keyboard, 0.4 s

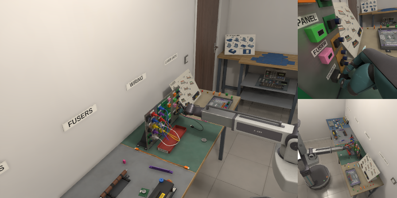R 181 1017 1613, -61 70 36, 55 4 84, 0, tips 17 35 122, 18 60 122, 7 33 70, -8 29 64, -17 31 56. Base. Camera 1964, -3 47 88, 100 6 0

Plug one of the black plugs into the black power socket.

> f2 w1 i7 j11 thumb -1 0 0 index -1 2 1
